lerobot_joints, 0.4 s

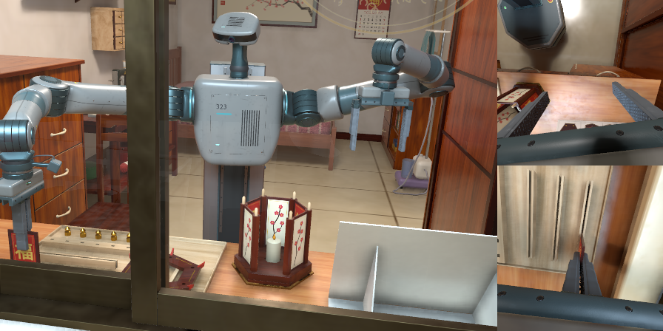R joints 104 49 -113 63 -76 83 -67, 705 -512 124, 0 0 -100, 98 -20 0, 3. L joints 132 65 -105 115 -64 103 -129, 463 377 322, 0 0 -100, 0 100 0, 128. Torso joints 641. Base. Camera 1818 -69 655, -96 6 -28, 5 100 4
{"right_j1.pos": 104.2, "right_j2.pos": 49.5, "right_j3.pos": -113.4, "right_j4.pos": 63.3, "right_j5.pos": -76.2, "right_j6.pos": 82.9, "right_j7.pos": -67.5, "right_grip.pos": 2, "left_j1.pos": 132.1, "left_j2.pos": 64.6, "left_j3.pos": -105.2, "left_j4.pos": 115.5, "left_j5.pos": -64.1, "left_j6.pos": 103.2, "left_j7.pos": -128.5, "left_grip.pos": 100, "t1.pos": 641.0, "forward.pos": 0.0, "left.pos": 0.0, "turn_left.pos": 0.0}

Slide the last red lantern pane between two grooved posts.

{"right_j1.pos": 105.5, "right_j2.pos": 49.3, "right_j3.pos": -113.1, "right_j4.pos": 63.1, "right_j5.pos": -76.0, "right_j6.pos": 84.5, "right_j7.pos": -67.6, "right_grip.pos": 0, "left_j1.pos": 132.1, "left_j2.pos": 64.6, "left_j3.pos": -105.2, "left_j4.pos": 115.5, "left_j5.pos": -64.1, "left_j6.pos": 103.2, "left_j7.pos": -128.5, "left_grip.pos": 100, "t1.pos": 641.0, "forward.pos": -0.2, "left.pos": 0.0, "turn_left.pos": 0.0}
